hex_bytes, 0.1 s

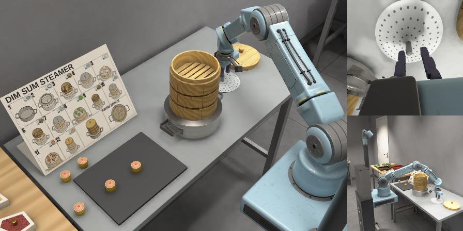R 214 1037 1299, 0 100 0, 70 0 71, 30. Base. Camera 1085, 0 70 71, 100 -1 0

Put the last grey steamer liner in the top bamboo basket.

80180085A800800800959800800800
